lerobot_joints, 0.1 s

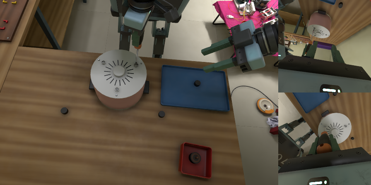R joints 137 20 -92 117 -67 86 22, 344 -30 292, 0 0 -100, 96 -28 0, 33. L joints 112 63 -73 117 123 -68 -37, 425 166 324, 1 -71 -71, 100 1 1, 46. Torso joints 443. Base. Camera 718 -32 730, -40 4 -92, -7 100 7
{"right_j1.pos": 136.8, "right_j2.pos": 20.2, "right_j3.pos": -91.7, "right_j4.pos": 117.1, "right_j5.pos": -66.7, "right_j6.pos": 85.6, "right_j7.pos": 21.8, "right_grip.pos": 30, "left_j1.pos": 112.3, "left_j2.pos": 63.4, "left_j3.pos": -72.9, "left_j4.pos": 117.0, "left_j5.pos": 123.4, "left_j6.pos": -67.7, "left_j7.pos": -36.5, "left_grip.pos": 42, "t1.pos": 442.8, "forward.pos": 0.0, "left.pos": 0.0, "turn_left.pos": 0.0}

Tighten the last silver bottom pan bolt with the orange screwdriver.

{"right_j1.pos": 133.3, "right_j2.pos": 20.2, "right_j3.pos": -88.7, "right_j4.pos": 116.8, "right_j5.pos": -68.6, "right_j6.pos": 88.5, "right_j7.pos": -4.5, "right_grip.pos": 0, "left_j1.pos": 112.1, "left_j2.pos": 63.4, "left_j3.pos": -73.0, "left_j4.pos": 117.0, "left_j5.pos": 123.3, "left_j6.pos": -67.6, "left_j7.pos": -36.6, "left_grip.pos": 42, "t1.pos": 443.7, "forward.pos": 0.0, "left.pos": -0.2, "turn_left.pos": 0.0}
